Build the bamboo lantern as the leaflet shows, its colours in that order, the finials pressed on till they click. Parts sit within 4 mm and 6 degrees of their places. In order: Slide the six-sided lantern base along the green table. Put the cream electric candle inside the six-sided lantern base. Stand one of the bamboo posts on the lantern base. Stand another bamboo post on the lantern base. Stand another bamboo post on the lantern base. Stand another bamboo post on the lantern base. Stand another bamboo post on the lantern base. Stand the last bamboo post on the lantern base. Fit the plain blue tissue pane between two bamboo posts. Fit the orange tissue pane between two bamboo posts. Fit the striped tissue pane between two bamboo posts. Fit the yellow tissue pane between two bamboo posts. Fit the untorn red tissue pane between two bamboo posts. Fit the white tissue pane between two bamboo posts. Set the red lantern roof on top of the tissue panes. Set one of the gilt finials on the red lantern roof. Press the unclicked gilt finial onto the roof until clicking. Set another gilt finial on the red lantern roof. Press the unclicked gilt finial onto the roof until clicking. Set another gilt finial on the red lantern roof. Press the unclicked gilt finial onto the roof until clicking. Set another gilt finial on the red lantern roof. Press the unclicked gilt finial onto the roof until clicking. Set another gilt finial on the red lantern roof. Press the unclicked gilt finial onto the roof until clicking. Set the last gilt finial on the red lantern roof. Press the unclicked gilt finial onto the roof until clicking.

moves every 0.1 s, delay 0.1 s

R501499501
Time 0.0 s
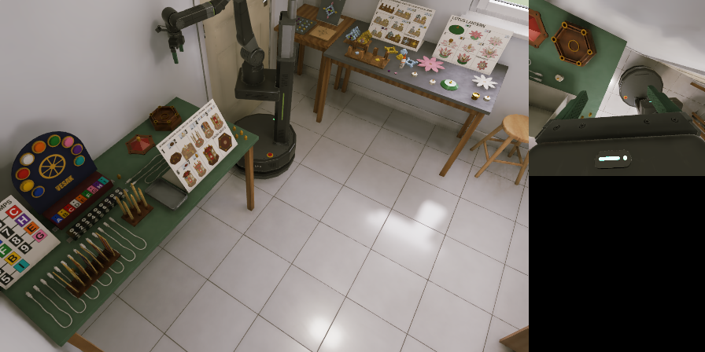C552 R386783689500600500509500600110e467709731

R501497501
R501492501e500492500
R500485501e500484500
R500479501e500480500
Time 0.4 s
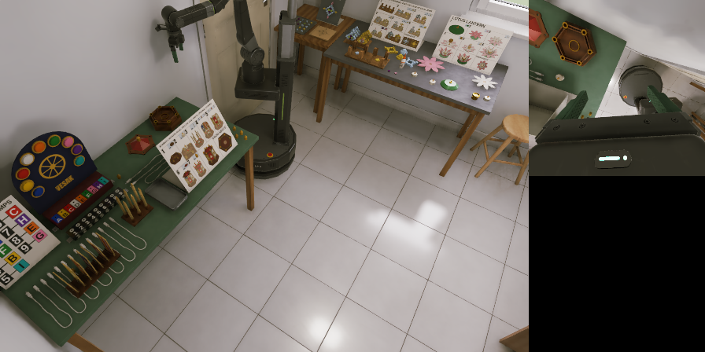C552 R386779689500600500509500600110e467705731

R501474500e501480500
R501476500e501480500
R501480501e500480500
R501480501e500480500
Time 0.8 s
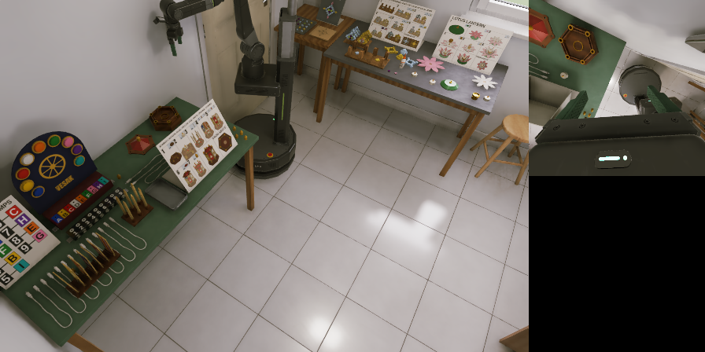C552 R386770689500600500509500600110e467698731

R501480501e500480500
R500480501e500480500
R500479501e500480500
R501480501e500480500
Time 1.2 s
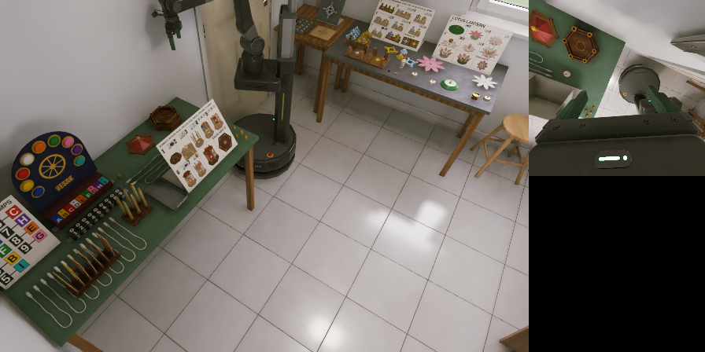C552 R386761689500600500509500600110e467689731

R501482501e500480500
R501486501e499480500
R501493501
hold
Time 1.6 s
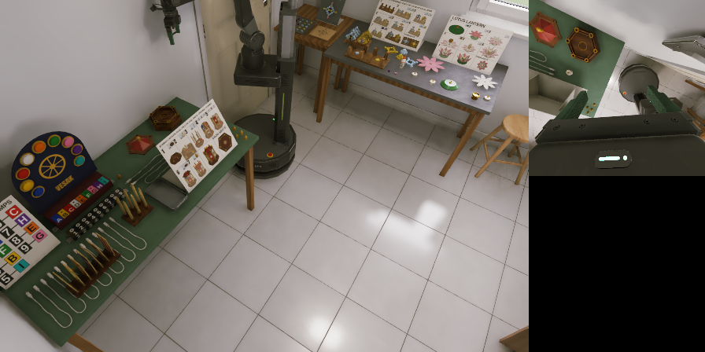C552 R386754689500600500509500600110e467680731

hold
hold
hold
hold
B498502499
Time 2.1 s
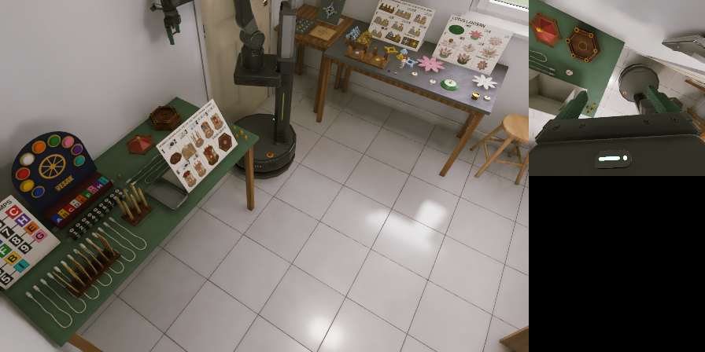C552 R386754689500600500509500600110e467680731

B495505498
B491509496
B488513494
B484517492
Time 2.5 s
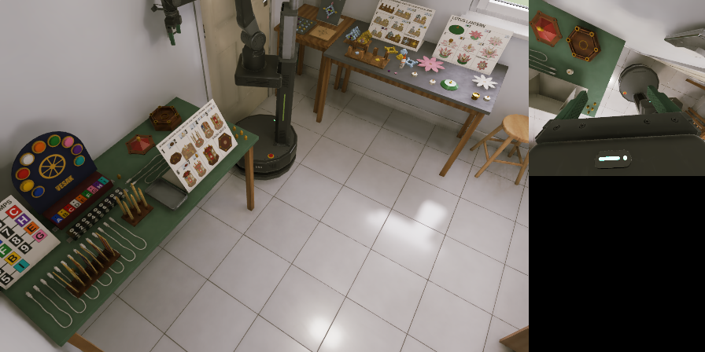C552 R388754687500600500511500599110e470680727

B480521490
B476524488
B472528487
B469531486
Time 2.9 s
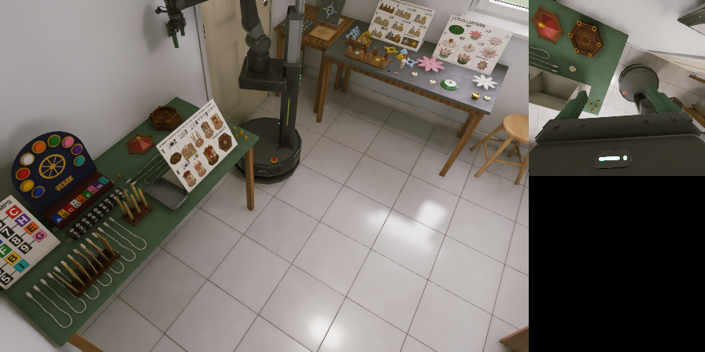C552 R394754681500600500514500599110e476680720

B467535484
B464538482
B461540481
B459542480
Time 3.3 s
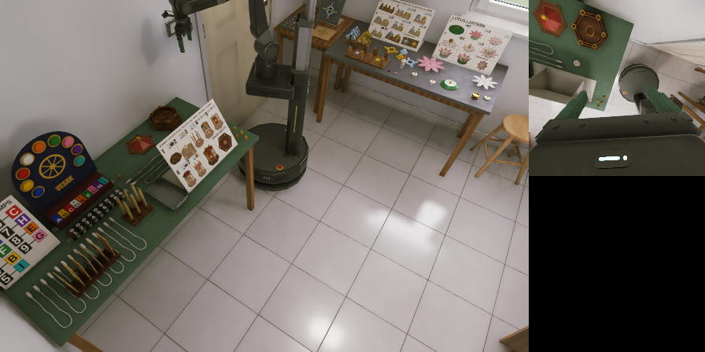C552 R406754667500600500519500598110e491680700

B457545479
B455547478
B453549477
B452550477
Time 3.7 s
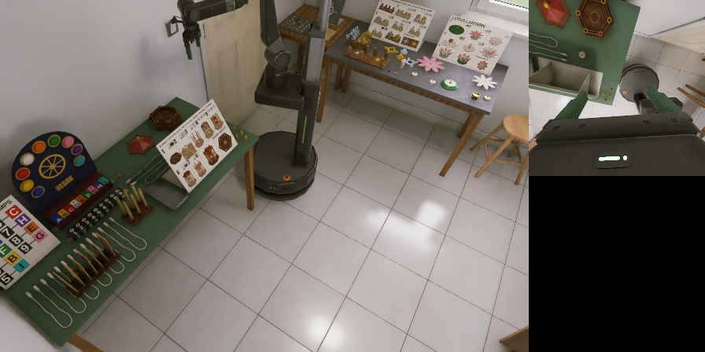C552 R417754653500600500525500597110e502680684

B451551476
B451552476
B451553476
B450553476
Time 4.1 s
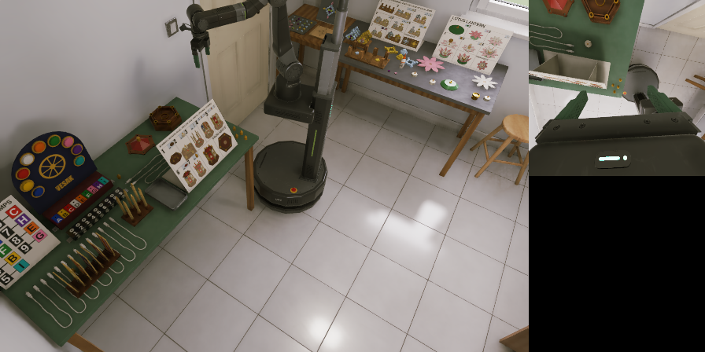C552 R430754634500600500532500595110e517680659

B450552475
B451551476
B452551476
B453550477
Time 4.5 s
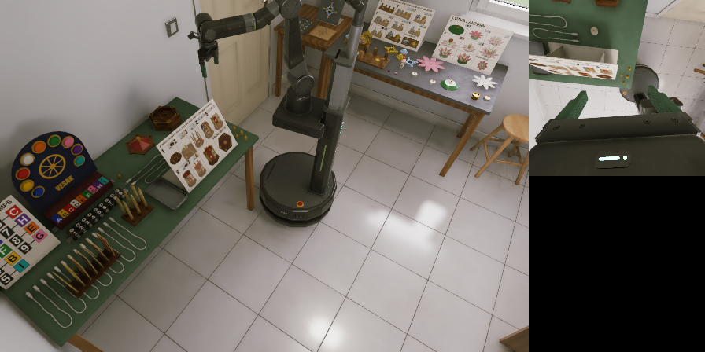C552 R441754614500600500539500592110e530680633

B454548478
B456546479
B458544479
B460541480
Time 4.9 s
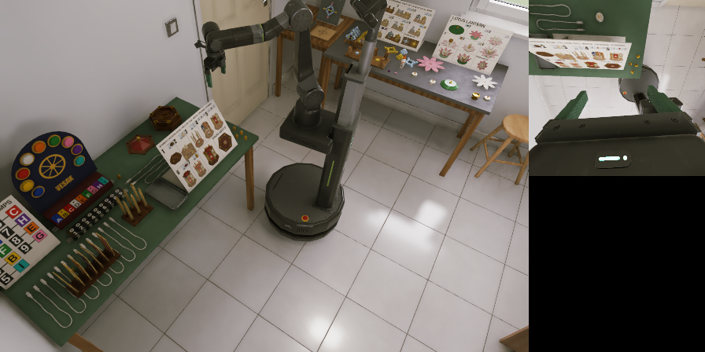C552 R451754593500600500546500589110e542680601

B463538482
B466536484
B468533485
R500500501 B471530486
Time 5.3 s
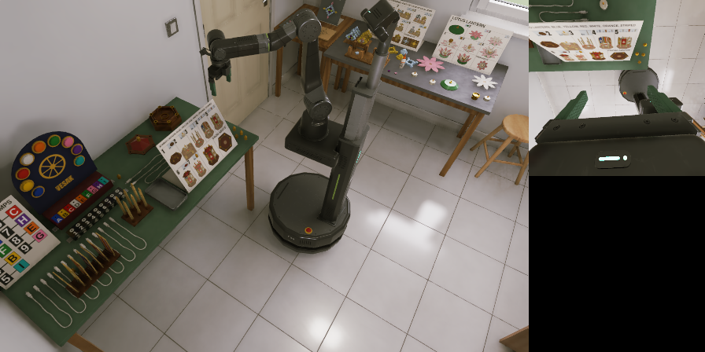C552 R457754579500600500551500586110e548680582

B475526487
B478522489
B482518491
B486515493
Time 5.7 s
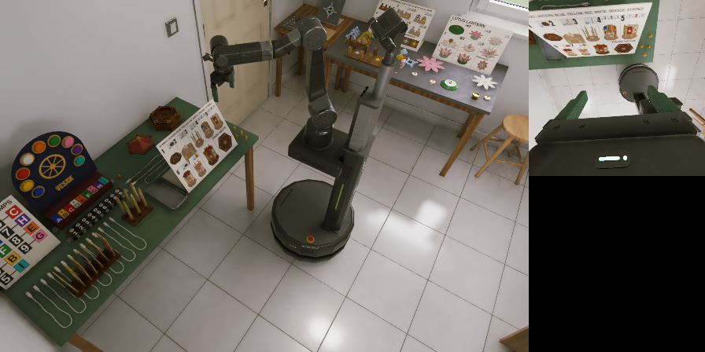C552 R460754569500600500554500584110e551680569

B489511495
B493507497
hold
hold
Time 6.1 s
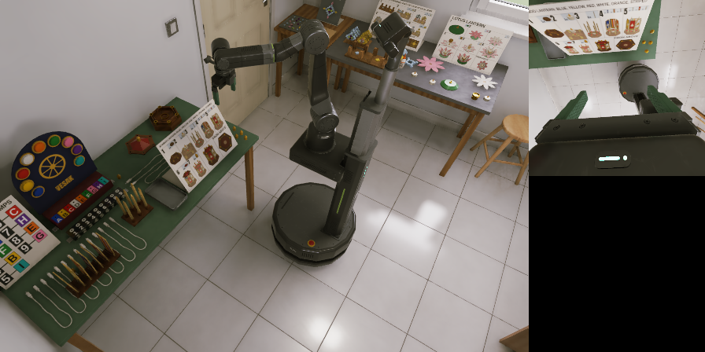C552 R461754566500600500555500584110e552680565

hold
hold
hold
hold
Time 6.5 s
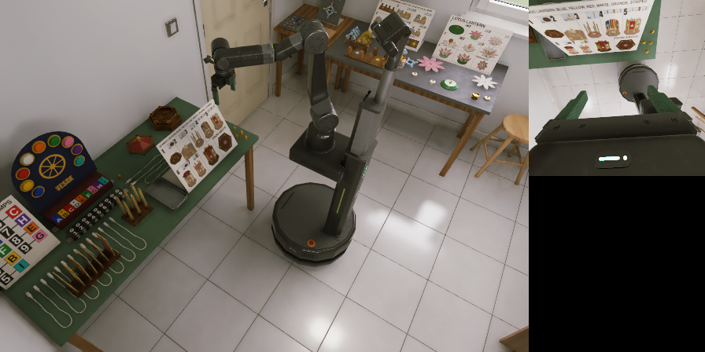C552 R461754566500600500555500584110e552680565

hold
hold
hold
hold
R502499501
hold
R502499501
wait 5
B501502500
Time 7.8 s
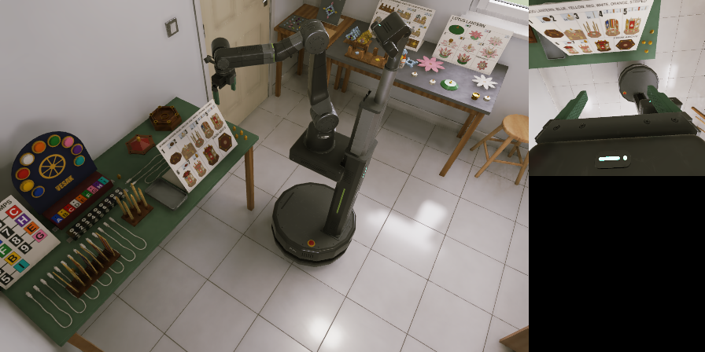C552 R461754566500600500555500584110e553680565

B504506500
B507512500
B511519500
B515525500
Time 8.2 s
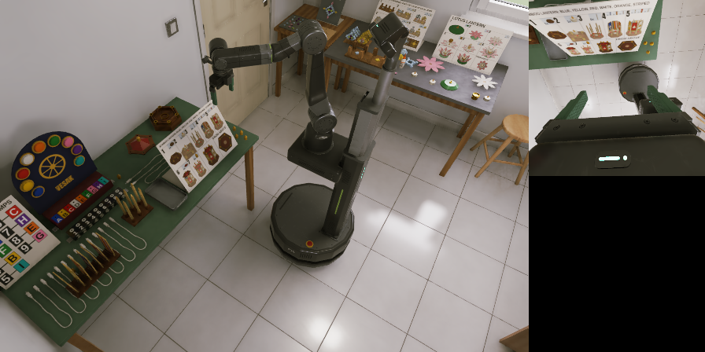C552 R458754565500600500555500584110e550680564

B519531500
B522536500
B525541500
B527545500
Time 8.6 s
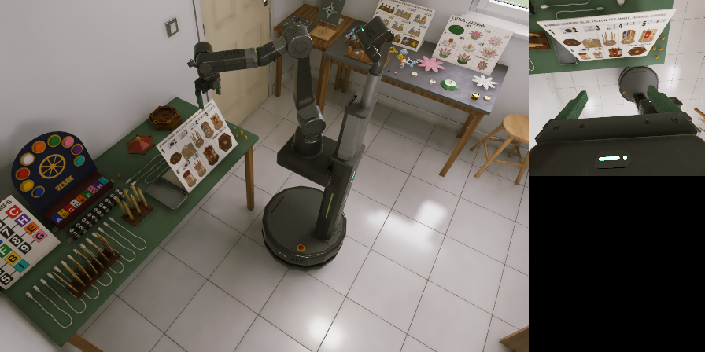C552 R440754556500600500555500584110e531680555

B529549500
B532553500
B534556500
B535558500
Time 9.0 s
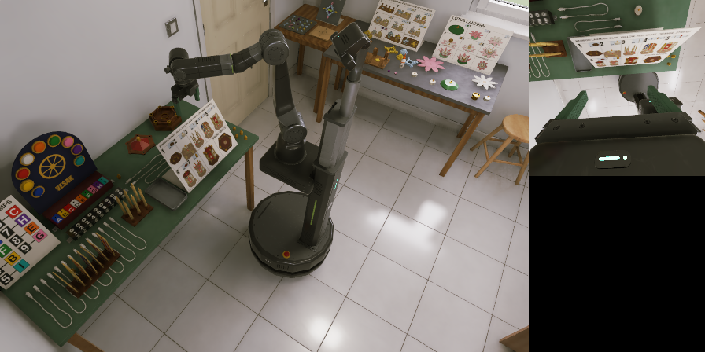C552 R415754544500600500555500584110e506680543

B536559500
B536560500
B536560500
B535559500
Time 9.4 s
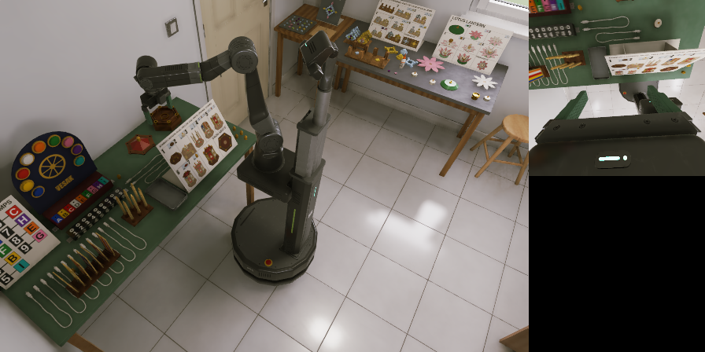C552 R390754532500600500555500584110e485680533

B535558500
B534556500
B532553500
B529549500
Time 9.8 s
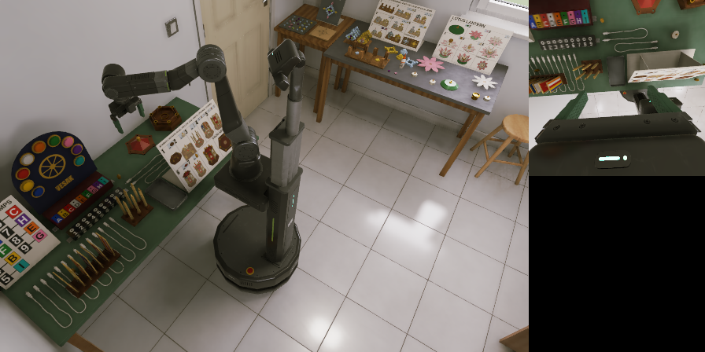C552 R360754518500600500555500584110e452680517

B527545500
B525541500
B522537500
B519531500
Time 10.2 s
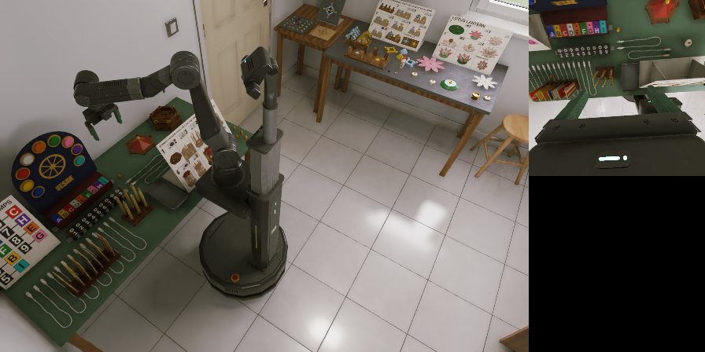C552 R341754509500600500555500584110e432680507

B515525500
B511519500
B508513500
B504506500
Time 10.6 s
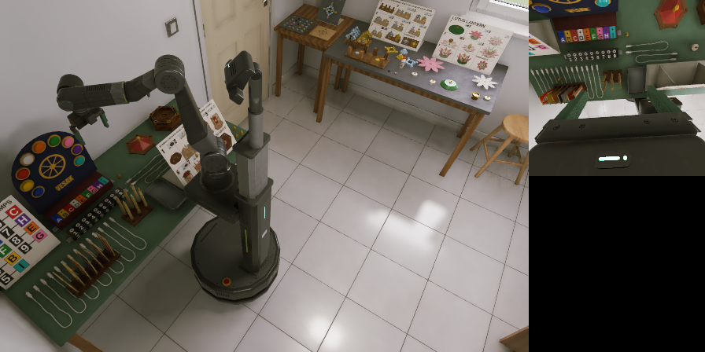C552 R332754504500600500555500584110e424680503

hold
hold
hold
hold
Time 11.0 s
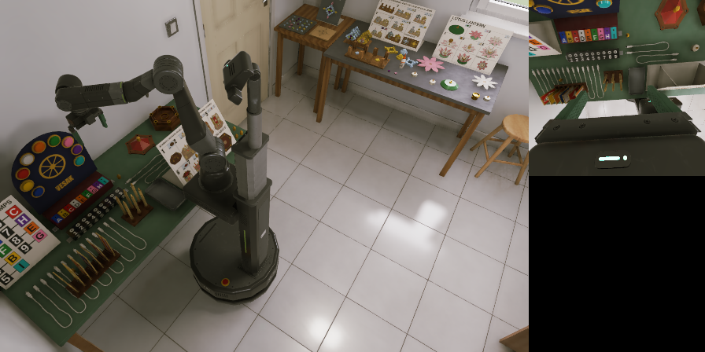C552 R331754504500600500555500584110e423680503

hold
hold
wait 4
R505506512500503500460
R509514526500508500460
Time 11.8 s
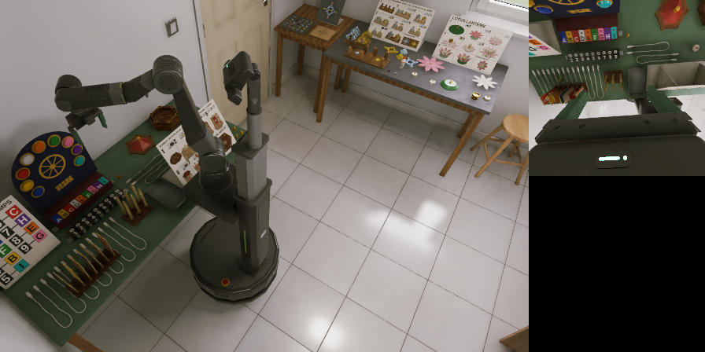C552 R332755506500600500556500583110e423680503

R513522540500512500460
R516528549500514500500
R517531553500515500500
R517531553501516500460
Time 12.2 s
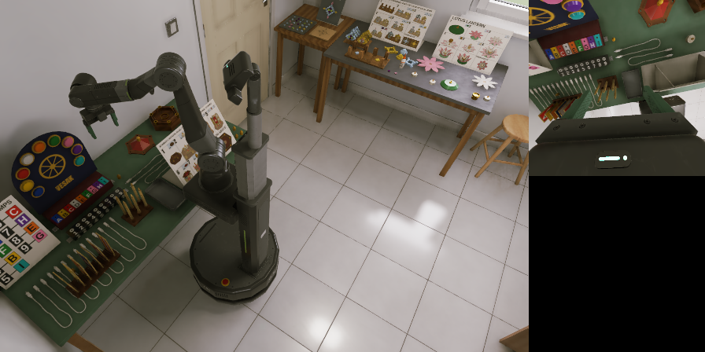C552 R337766523501600499570500571085e424679506

R517531554501516500460
R517532554501516501477
R517532554501516500500
R517531554501516500500
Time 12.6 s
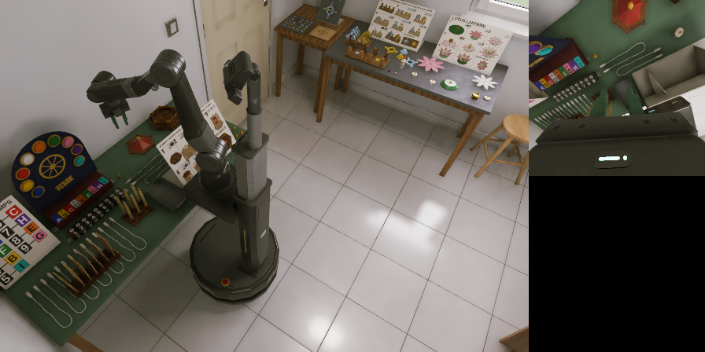C552 R344780547500600499585500552032e421680512

R517532554501516500500
R517532554501516500500
R517532554501516500500
R517532553501516500500
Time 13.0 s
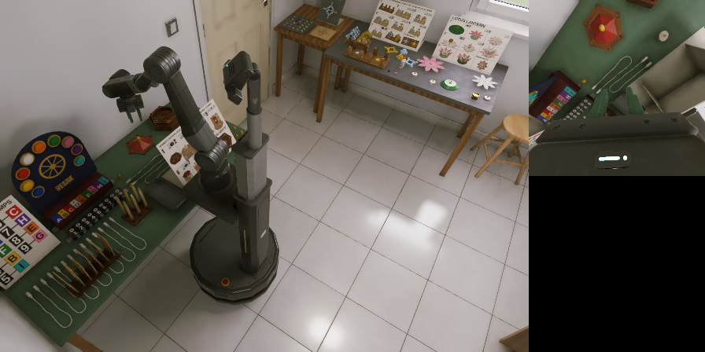C552 R351794571500600499596500529032e413684522

R516531553501516500500
R516531554501516500500
R517532554501516500500
R517532554501516500500
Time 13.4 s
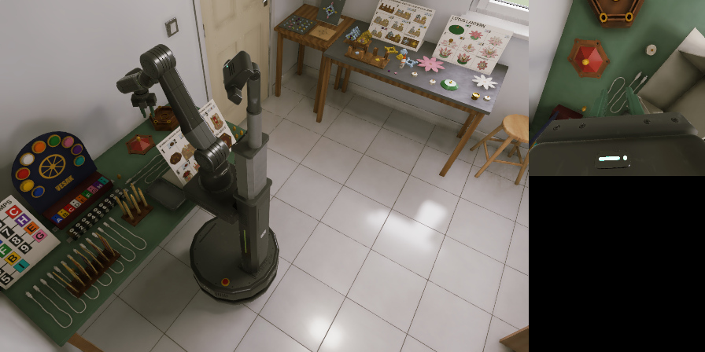C552 R358809595500600499600500505032e405690538

R516532553501516500500
R516531553501516500500
R516531554501516500500
R516533552501516500500
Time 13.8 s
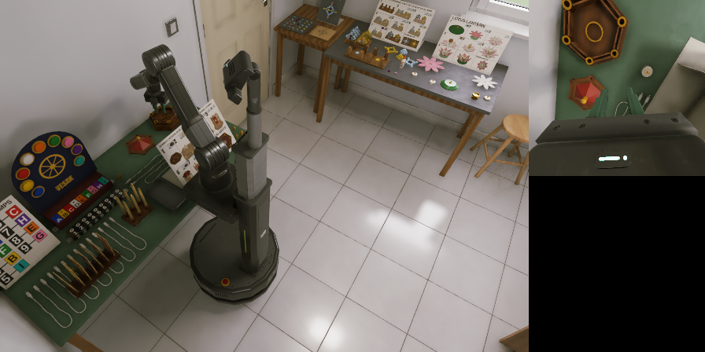C552 R365823619500600499598499480032e400701556

R514539546501516500500
R511544537501516500500
R507541522501514500500
R503532509501510501500
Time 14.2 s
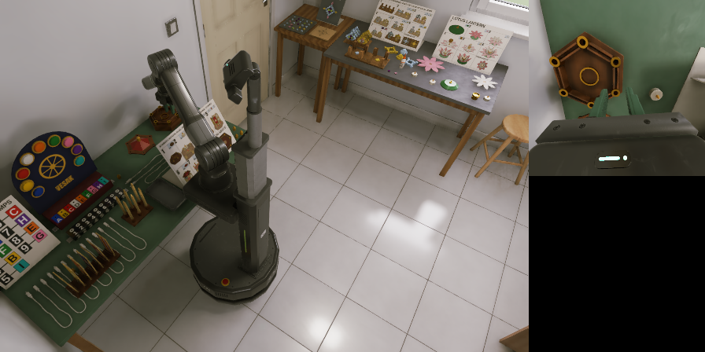C552 R371841637501600499590499457032e397717574

R500517502501505501500
hold
hold
hold
hold
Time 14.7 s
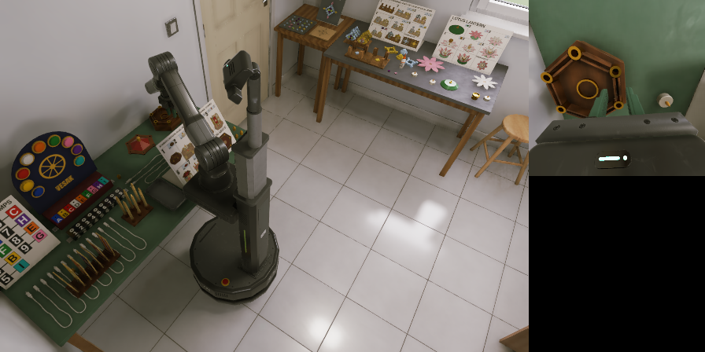C552 R371848639500600500587500451032e396723578

hold
R499499498
R499499497
hold
hold
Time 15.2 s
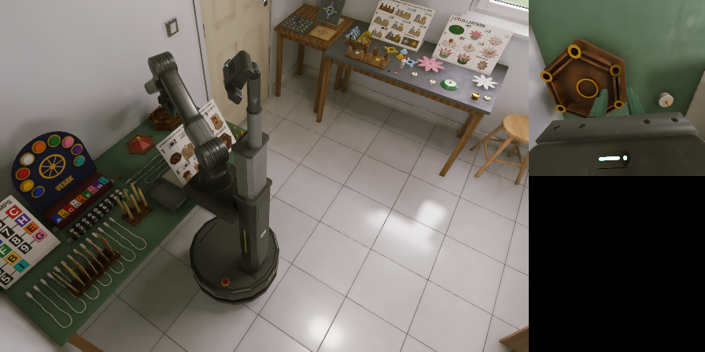C552 R371848638500600500587500451032e396722578

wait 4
R500506499
R501514499
R501517499
R501515499
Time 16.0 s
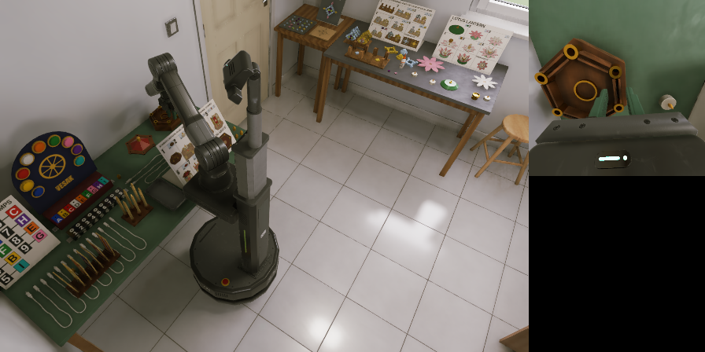C552 R371852638500600500587500451032e395724579

R501509499
hold
hold
R500498499500500500494
hold
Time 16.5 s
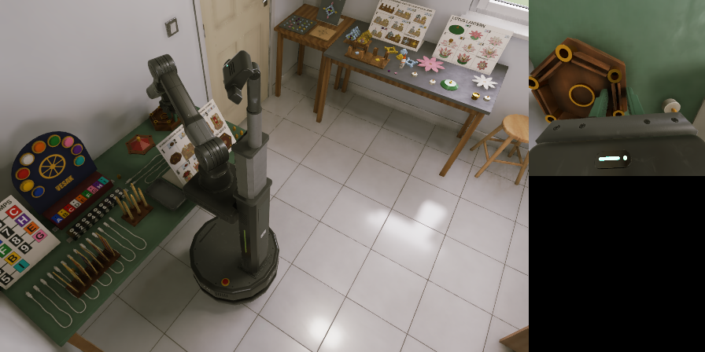C552 R371855638500600500587500451032e394727581

R500499499500500500494
R500499499500500500494
hold
R501499499500500500494
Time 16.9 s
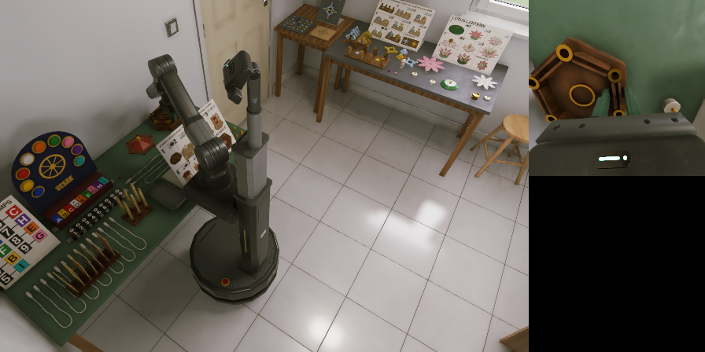C552 R371855639500600500587500451026e394727581

R501499499500500500494
hold
hold
hold
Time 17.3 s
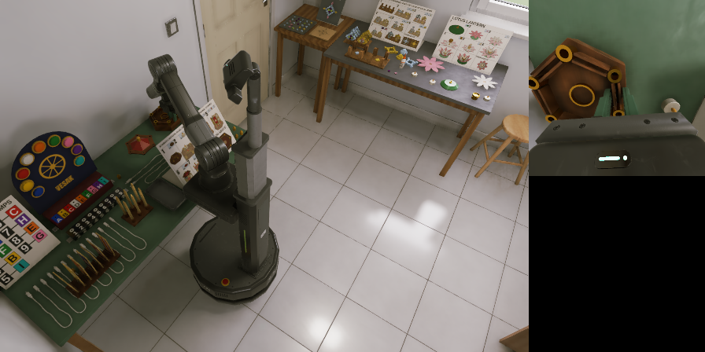C552 R371855639500600500587500451020e394727581

R500499499501500500495
hold
R500499499500500500495
R501499498
R502499497
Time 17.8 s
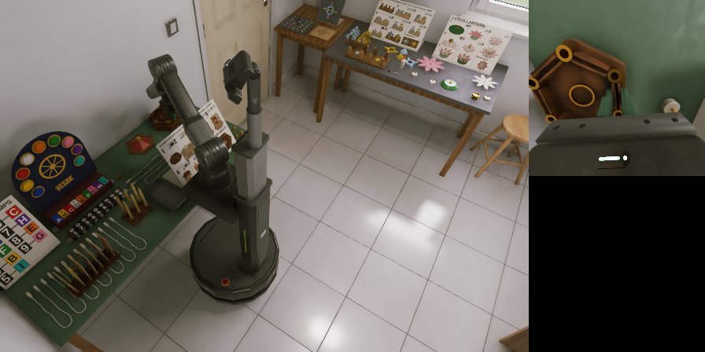C552 R371855639500600500587500451014e394727581

hold
hold
hold
R502497497
R502495498
